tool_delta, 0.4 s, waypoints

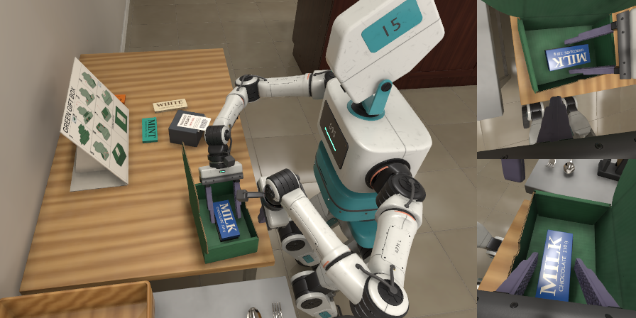R -3 984 722, 12 84 -53, -96 -3 -28, 74. L 105 889 648, -8 94 33, -22 -34 92, 0. Base. Camera 1018, 3 71 70, 100 -4 0

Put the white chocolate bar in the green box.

R530500433498500503500 L500500500 B500500500
